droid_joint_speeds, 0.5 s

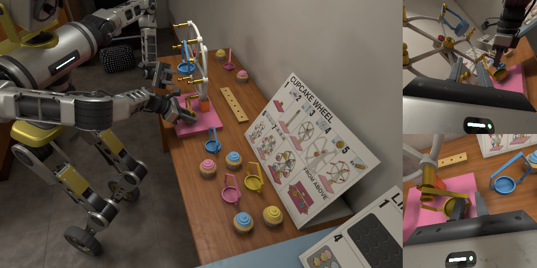R joints 90 -12 -119 91 -153 53 -80, 425 213 78, 61 50 -61, 64 -77 0, 24. L joints -7 93 -71 119 64 88 104, 284 324 156, 84 -43 33, 2 -59 -81, 32. Torso joints 340. Base. Camera 786 -503 768, -30 65 -70, 91 41 0

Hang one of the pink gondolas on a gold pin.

[0.15, 0.15, 0.07, 0.36, 0.07, 0.16, 0.03, 0.78, 0.00, 0.00, 0.00, 0.00, 0.00, 0.00, 0.00, 0.71, 0.000, 0.000, 0.000, 0.000]
